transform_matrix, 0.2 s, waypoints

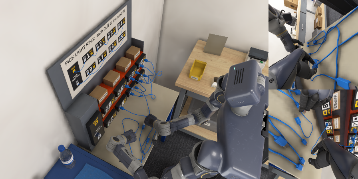R 424 -93 61, 0 -58 -82, 100 -1 0, 6, tips 15 32 125, 16 62 126, 7 44 74, -10 41 66, -21 39 59. L 515 72 44, 39 -41 -82, 72 69 0, 2, tips 12 -35 124, 16 -58 126, 7 -45 63, -10 -42 56, -22 -42 51. Base. Camera 194 637 1280, 30 -58 -76, -89 -46 1
right matrix: 0.006 1.000 -0.003 0.424 0.817 -0.006 -0.576 -0.093 -0.576 0.001 -0.817 0.061; gripper: 0.006; thumb: 0.015 0.032 0.125; index: 0.016 0.062 0.126; middle: 0.007 0.044 0.074; ring: -0.010 0.041 0.066; little: -0.021 0.039 0.059
left matrix: -0.571 0.719 0.395 0.515 0.591 0.695 -0.410 0.072 -0.569 -0.001 -0.822 0.044; gripper: 0.002; thumb: 0.012 -0.035 0.124; index: 0.016 -0.058 0.126; middle: 0.007 -0.045 0.063; ring: -0.010 -0.042 0.056; little: -0.022 -0.042 0.051
base: 0.000 0.000 0.000

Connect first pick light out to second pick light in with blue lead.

right matrix: 0.010 1.000 -0.010 0.411 0.819 -0.014 -0.574 -0.083 -0.574 -0.003 -0.819 0.042
left matrix: -0.568 0.721 0.397 0.514 0.593 0.693 -0.410 0.072 -0.571 0.002 -0.821 0.045; gripper: 0.000; thumb: 0.020 -0.068 0.107; index: 0.023 -0.025 0.107; ring: -0.010 -0.041 0.057
